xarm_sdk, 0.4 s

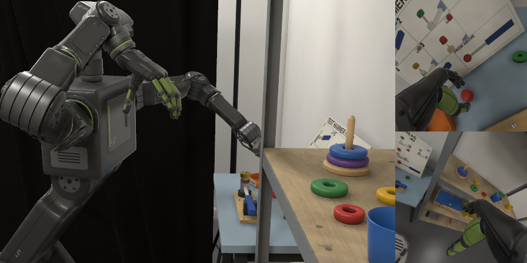R 270 -220 424, 0 0 -100, 100 -1 0, 96, tips 15 -12 123, 21 106 124, 4 106 125, -13 107 122, -28 104 102. L 537 376 38, 0 0 -100, -98 -20 0, 44, tips 15 -16 125, 24 -75 126, 6 -75 125, -10 -41 57, -22 -42 52. Base. Camera 591 -1173 636, -21 94 -25, 98 22 1
right.set_servo_cartesian([270.2, -220.0, 423.8, -179.9, -0.1, 89.4])
right.set_gripper_position(850)
right.move_thumb(15.0, -12.1, 123.1)
right.move_index(21.1, 105.7, 124.2)
right.move_middle(4.0, 106.3, 125.3)
right.move_ring(-12.5, 106.7, 121.6)
right.move_little(-28.1, 104.4, 102.2)
left.set_servo_cartesian([536.6, 376.1, 38.3, -179.9, -0.1, -78.4])
left.set_gripper_position(390)
left.move_thumb(15.0, -16.3, 124.7)
left.move_index(23.9, -75.4, 125.6)
left.move_middle(6.4, -75.4, 125.1)
left.move_ring(-10.0, -41.2, 57.5)
left.move_little(-21.9, -41.7, 52.3)
base.move(0.0, 0.0, 0.0)

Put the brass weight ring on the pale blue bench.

right.set_servo_cartesian([270.0, -220.3, 423.8, -179.9, -0.1, 89.4])
right.move_thumb(14.9, -12.0, 123.1)
right.move_ring(-12.6, 106.7, 121.6)
left.set_servo_cartesian([519.2, 369.9, 120.3, -179.9, -0.1, -78.4])
left.set_gripper_position(456)
left.move_thumb(15.1, -13.7, 124.5)
left.move_index(23.8, -80.1, 125.4)
left.move_middle(6.4, -80.1, 124.9)
left.move_ring(-10.0, -40.6, 63.0)
left.move_little(-21.0, -39.4, 58.0)
base.move(-0.1, 0.1, 0.0)
